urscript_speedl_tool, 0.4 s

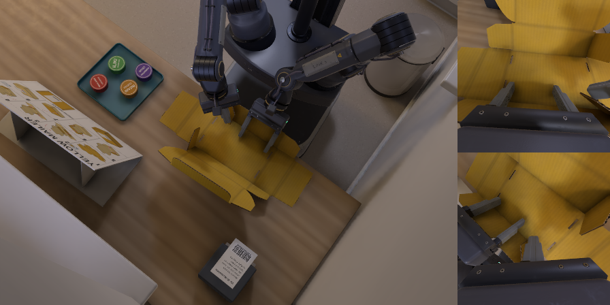R 72 1462 604, 27 93 -26, -95 22 -21, 0. L 158 1495 546, -39 69 -61, -84 0 55, 80. Base. Camera 1513, 5 95 32, 100 -5 0

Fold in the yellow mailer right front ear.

speedl(in_tool([0.000, -0.009, -0.074, -0.02, -0.01, 0.05]), a=5) # right
rq_move(254) # right
speedl(in_tool([0.000, -0.001, 0.000, 0.00, 0.00, 0.00]), a=5) # left
rq_move(69) # left
set_base([0.000, 0.000, 0.000])
